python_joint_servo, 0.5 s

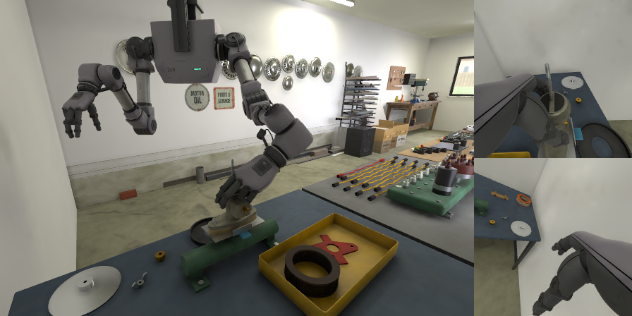R joints 4 0 138 0 -105 0, 410 -270 327, 0 0 -100, 100 0 0, 96, tips 15 -12 123, 26 106 124, 5 106 125, -11 40 66, -27 38 59. L joints 39 17 53 62 -80 -36, 608 271 192, -21 -46 -86, -84 53 -8, 74, tips 15 -3 125, 25 -93 126, 5 -91 126, -11 -41 65, -27 -38 59. Torso joints 667. Base. Camera 1145 338 466, -95 -10 -30, -10 100 -1
right.servo_j([0.064, -0.005, 2.413, -0.005, -1.834, -0.001])
right.gripper.move(0.096)
right.move_thumb(0.015, -0.012, 0.123)
right.move_index(0.026, 0.106, 0.124)
right.move_middle(0.005, 0.106, 0.125)
right.move_ring(-0.011, 0.040, 0.066)
right.move_little(-0.027, 0.038, 0.059)
left.servo_j([0.682, 0.300, 0.924, 1.081, -1.399, -0.635])
left.gripper.move(0.074)
left.move_thumb(0.015, -0.003, 0.125)
left.move_index(0.025, -0.093, 0.126)
left.move_middle(0.005, -0.091, 0.126)
left.move_ring(-0.011, -0.041, 0.065)
left.move_little(-0.027, -0.038, 0.059)
torso.move(0.667)
base.move(0.000, 0.000, 0.000)

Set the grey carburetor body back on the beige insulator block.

right.move_index(0.026, 0.105, 0.125)
right.move_middle(0.005, 0.107, 0.125)
left.servo_j([0.663, 0.308, 1.009, 1.082, -1.431, -0.574])
left.gripper.move(0.073)
left.move_index(0.025, -0.091, 0.125)
left.move_ring(-0.011, -0.040, 0.066)
